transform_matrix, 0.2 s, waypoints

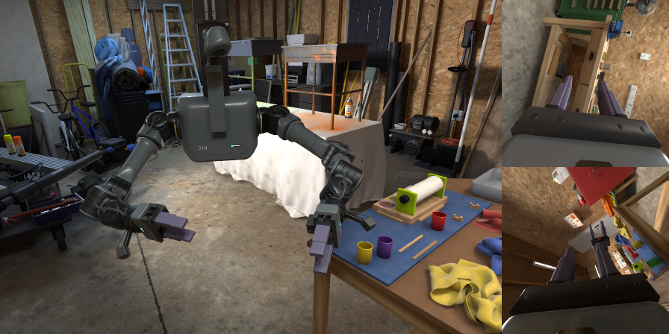R 717 -75 224, 48 88 0, -37 20 -91, 40. L 822 214 190, 84 -44 -31, 24 -21 95, 48. Base. Camera 1371 45 613, -94 6 -35, 8 100 -4
right matrix: 0.795 -0.371 0.479 0.717 -0.434 0.202 0.878 -0.075 -0.423 -0.906 0.000 0.224; gripper: 0.040
left matrix: 0.484 0.238 0.842 0.822 0.872 -0.213 -0.441 0.214 0.074 0.947 -0.311 0.190; gripper: 0.048
base: 0.000 0.000 0.000

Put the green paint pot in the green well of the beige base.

right matrix: 0.795 -0.371 0.479 0.717 -0.434 0.203 0.878 -0.075 -0.423 -0.906 0.000 0.223
left matrix: 0.515 0.251 0.820 0.792 0.838 -0.351 -0.419 0.224 0.183 0.902 -0.391 0.188; gripper: 0.060
